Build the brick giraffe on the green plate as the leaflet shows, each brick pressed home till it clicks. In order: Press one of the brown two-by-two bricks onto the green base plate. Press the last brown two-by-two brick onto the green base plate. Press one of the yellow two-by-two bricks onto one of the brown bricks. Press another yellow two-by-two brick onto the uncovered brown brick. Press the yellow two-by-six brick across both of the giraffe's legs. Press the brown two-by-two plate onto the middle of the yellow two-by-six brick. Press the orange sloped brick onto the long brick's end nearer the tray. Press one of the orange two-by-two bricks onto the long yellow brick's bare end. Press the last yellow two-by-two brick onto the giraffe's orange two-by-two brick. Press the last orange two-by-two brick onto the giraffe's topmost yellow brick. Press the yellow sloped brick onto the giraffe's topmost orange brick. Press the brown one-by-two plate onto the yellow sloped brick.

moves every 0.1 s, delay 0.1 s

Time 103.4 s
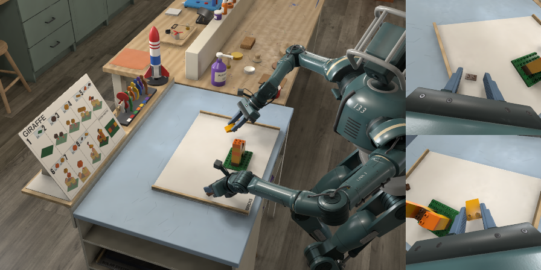C539 R537787622436574479469500595031e611741697 L513794544454567559579500562048e598742469

R504486480500481500500
R504486480500481500500
R505485480499480500500
R506485480499480500500
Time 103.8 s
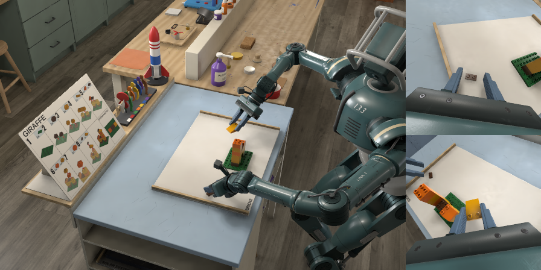C539 R539782614444574463444500583031e611739697 L513794544454567559579500562048e598742469

R506485480500481500500
R506486480501481500500
R506486481500480500500
R506487481500481500500
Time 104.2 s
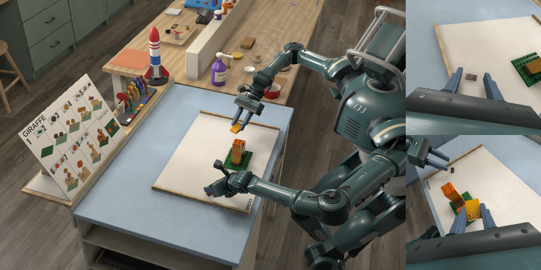C539 R541775606457574448423500564031e607737696 L513794544454567559579500562048e598742469

R505488482500482500500
R505491483500484500500
R503494486500487500500
R502499490500491500500e491498493
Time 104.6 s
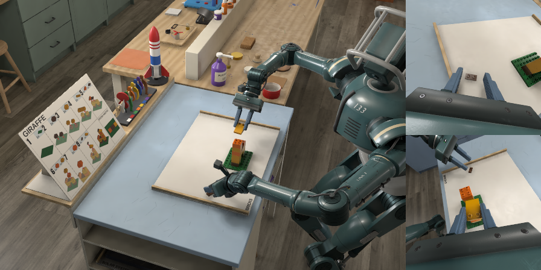C539 R544770598472574438409501542031e602737692 L513794544454567559579500562048e598742469

R501502494500494500500
hold
hold
hold
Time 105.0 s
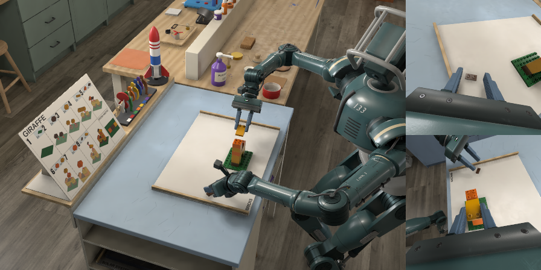C539 R544770596478574436406501533031e600737691 L513794544454567559579500562048e598742469

R498500492
R495501484
R492502477
R492502474
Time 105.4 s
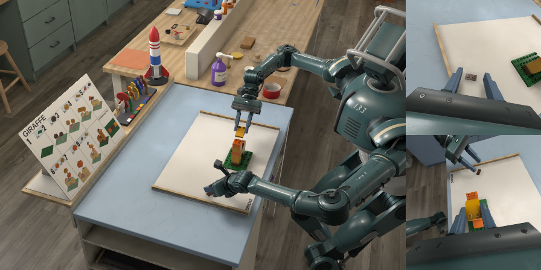C539 R543771592478574436406501533031e598737689 L513794544454567559579500562048e598742469

R493503477500500500500
R495504485
R497504494
R498503498
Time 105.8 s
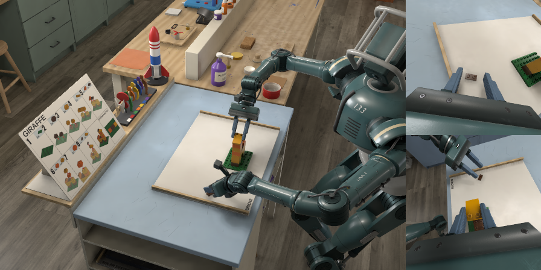C539 R540772584478574436406501533031e591739682 L513794544454567559579500562048e598742469

R499502499
R500501498
R501501498
hold
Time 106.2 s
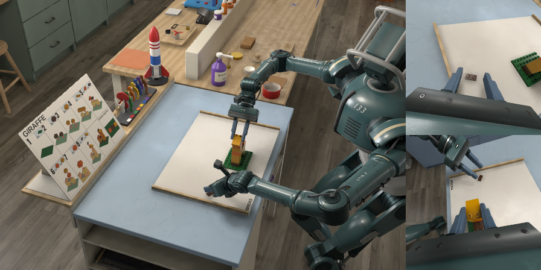C539 R540773583478574436406501533031e591739681 L513794544454567559579500562048e598742469

R501501501
R500501502
R500505502
R499509501501500499500
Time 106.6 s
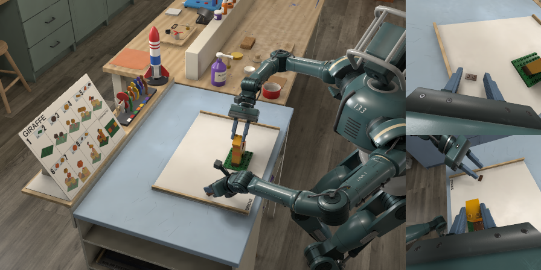C539 R540773583478573436406501533031e591739681 L513794544454567559579500562048e598742469

R499512500
R499513501502500499500
hold
hold
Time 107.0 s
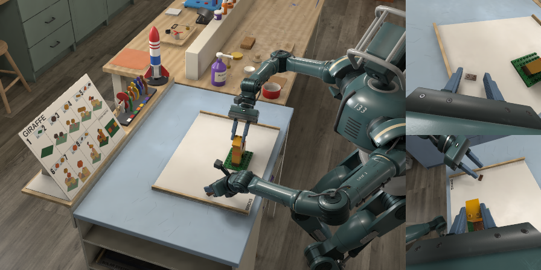C539 R540773583478573436406501533031e591740681 L513794544454567559579500562048e598742469

R500507500 L497506502
R500503500501500500500 L496511504500499500500
R500501500500500500500 L496515504
R500500500 L497514503
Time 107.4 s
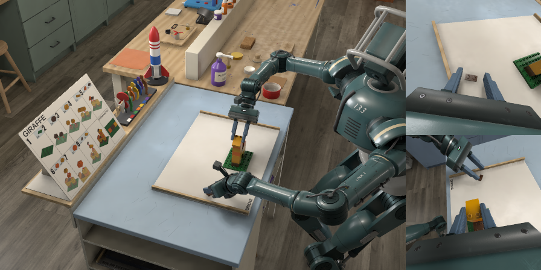C539 R540773583478573436406501533031e591740681 L512797545454567558578500562048e598743470

L498512503
L499508502
L500506500
hold
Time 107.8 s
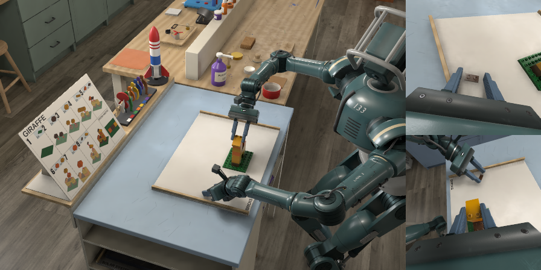C539 R540773583478573436406501533031e591740681 L512802546454567558578500562048e597746472

hold
L499500500
R500500500500500500517 L499500500499500500460
L500500500499500500460
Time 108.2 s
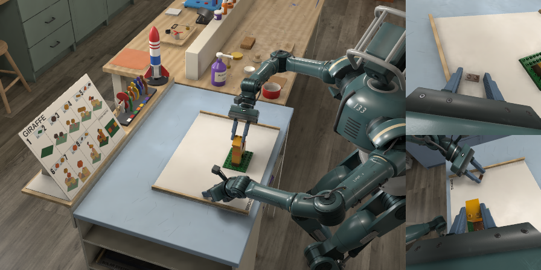C539 R540773583478573436406501533031e591740681 L511802545454567558578500562048e597746473

L500500500500500500460
L500501500500500500463
hold
L501501500500500500500
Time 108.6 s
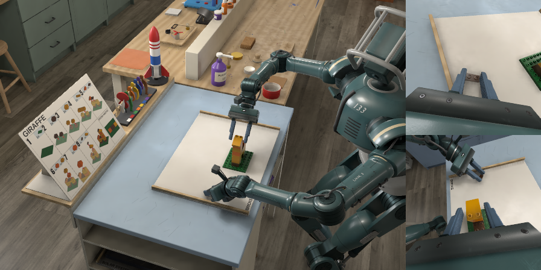C539 R540773583478573436406501533048e591740681 L511802546454567558578500562031e597746473

R501498504 L501497500
R504495511 L501490501
R507490522 L502481505500503500500
R510486534499499500500 L506476510500508500500
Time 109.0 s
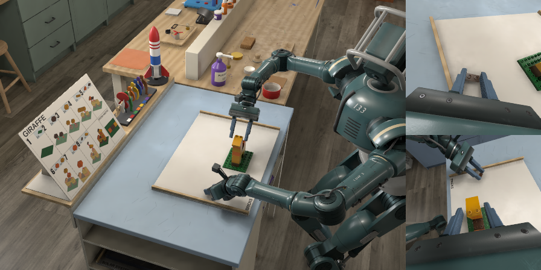C539 R541772586478573436406501533048e592739683 L512799546454567558578500562031e597745472

R510485545497498501500 L510473515500513500500
R509489553496497501500 L513474518500516500500
R507493556496497501500 L515476522501518500500
R506496556496497501500 L516477523501519500500
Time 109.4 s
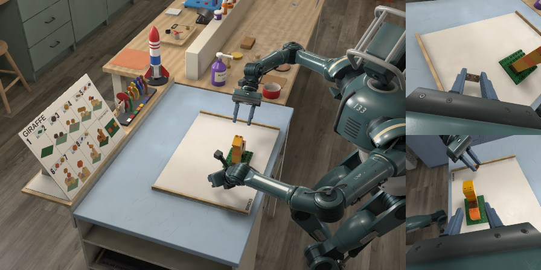C539 R545766605479570432405501531048e606737695 L516789552466567566589500546031e596742473

R505497551497497502540 L516478523500519500500
R504498545497497502540 L516478523500519500500
R503501533498497501540 L517479523500518500500
R501505521499498500540 L517479522500518500500
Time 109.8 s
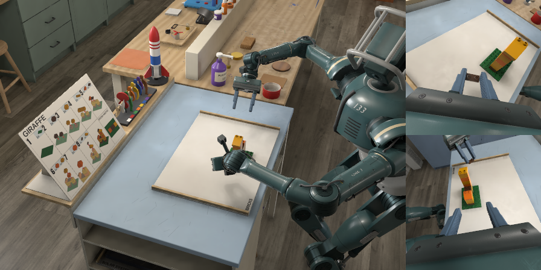C539 R547765625480566428404500527062e621733703 L523780562485567573598500520031e593741477

R500506510499499500540 L517479522500519500500
R500504503500500500535 L516479522500519499500
R500501501 L517479522500518499500
L516480521500517500500
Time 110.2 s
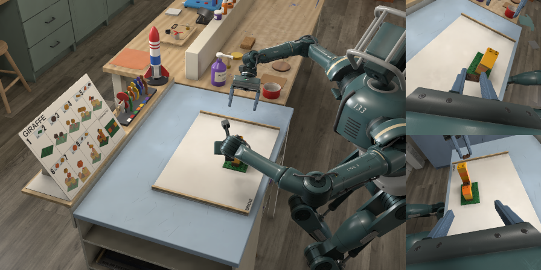C539 R547767629481566427403500526098e624733704 L530771571505567574600500493031e588738484

L514484519500516500500
L513488517500514500500
L510492513501510500500
L506498509501506500500
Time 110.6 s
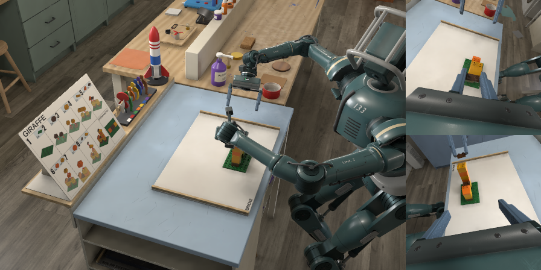C539 R547767629481566427403500526110e624733704 L536764579521567571596500472031e584735494

L503502505500504500500
hold
hold
hold
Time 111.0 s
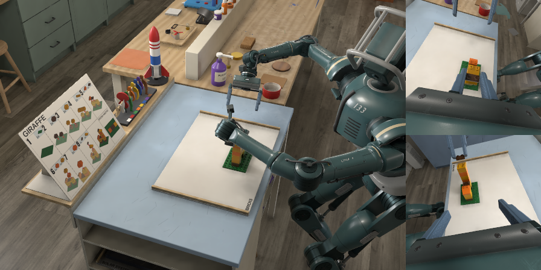C539 R547767629481566427403500526110e624733704 L537765581524567570595500467031e583735497

L501500504
L504500509
L506501514
L507502515
L505503512
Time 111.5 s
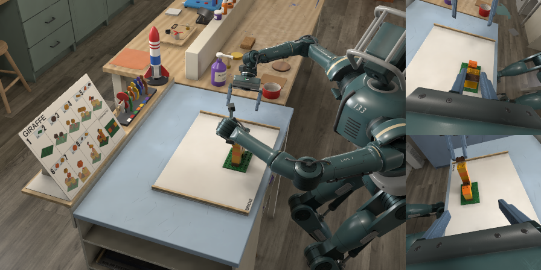C539 R547767629481566427403500526110e624733704 L539765584524567570595500467031e583735498

L503503507
L501503503500500499500
L499502502
L500502502
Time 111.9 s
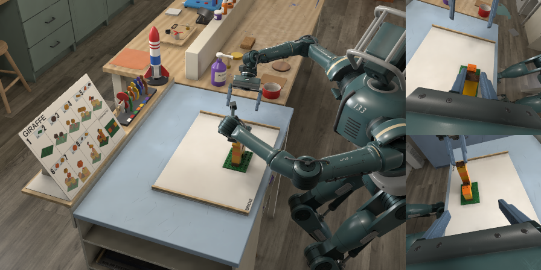C539 R547767629481566427403500526110e624733704 L540766587524567570595500468031e583736499

L501502503
L502502502
L502502500
L501502498
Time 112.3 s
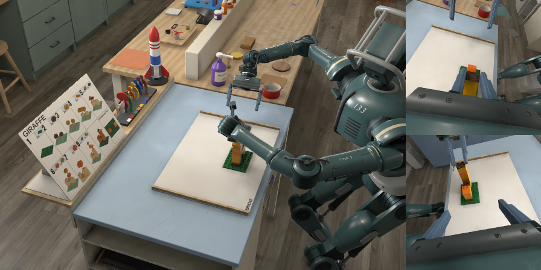C539 R547767629481566427403500526110e624733704 L540766588525567570595499468031e583736500

L499502498
L499504499
L499507500
L499508500499500501500
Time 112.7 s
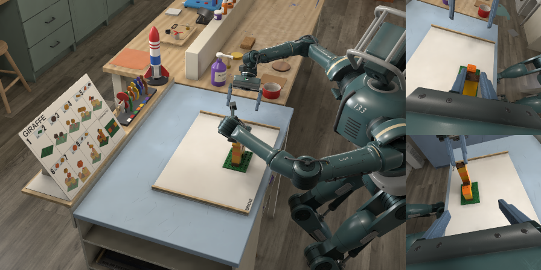C539 R548767629481566427403500526110e624733704 L540766588525567570595499467031e583736500

L500507500
L500508500
hold
hold
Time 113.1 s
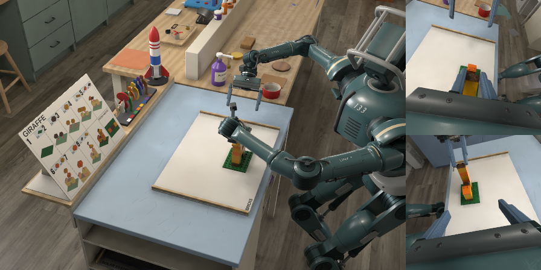C539 R548767629481566427403500526110e624733704 L540767588524567570595500467031e583737500

L500505500
L500502500500500500500
L500501500
L500500500500500500517
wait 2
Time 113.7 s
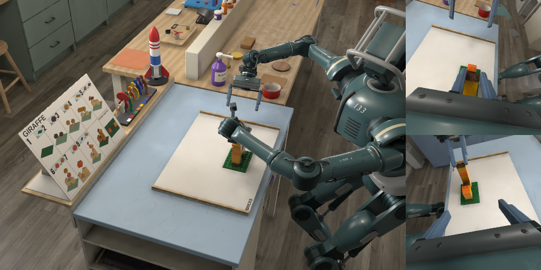C539 R547767629481566427403500526110e624733704 L540767588524567570595500467034e583737499

hold
L500499500
L499494497
L499488491
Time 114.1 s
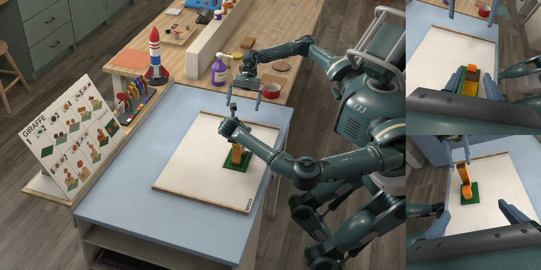C539 R547767629481566427403500526110e624733704 L540767588524567570595500467048e583737499

L502483481500497500500
L506482470500495500500e510490465
L511488461500491500500
L515494456500488500540
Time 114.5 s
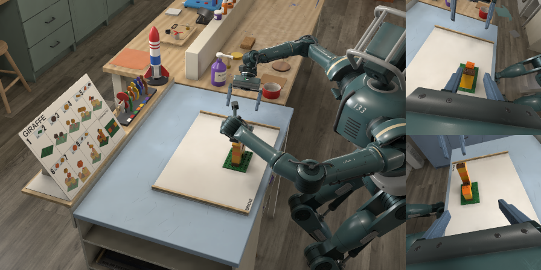C539 R547767629481566427403500526110e624733704 L541761581521567571596500471048e585734491

L518498453501486500540
L518498453501486500540
L518499454500487499540
L517500457500488499540
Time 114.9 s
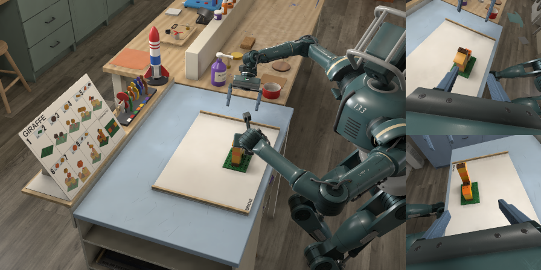C539 R547767629481566427403500526110e624733704 L548759562507566575599501490070e597734468

L515501464500490499500
L512502472500492500500
L508504481500494500500
L505506489500496500500
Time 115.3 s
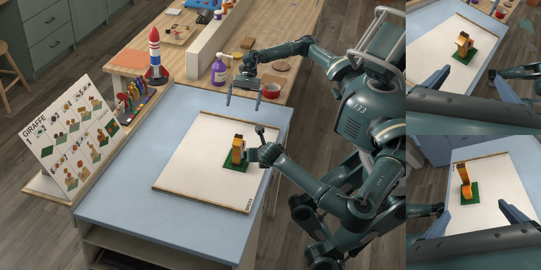C539 R547767629481566427403500526110e624733704 L554759546496566575600500506106e612733454

hold
hold
L500500500
hold
